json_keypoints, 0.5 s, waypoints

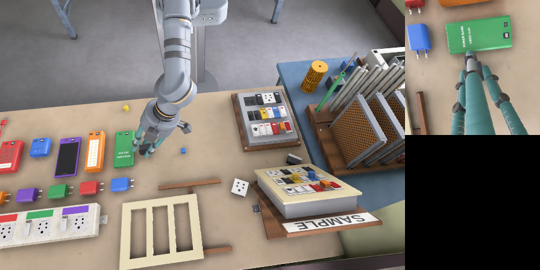R 691 -182 36, 5 -47 -88, -81 -53 24, 36. Base. Camera 1081 -36 773, -49 7 -87, 13 99 1
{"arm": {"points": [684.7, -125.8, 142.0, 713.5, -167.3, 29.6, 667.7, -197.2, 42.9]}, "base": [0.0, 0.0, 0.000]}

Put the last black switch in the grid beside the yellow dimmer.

{"arm": {"points": [628.3, -85.1, 148.6, 667.6, -118.3, 37.7, 640.1, -154.9, 48.9]}, "base": [0.0, -0.2, 0.000]}
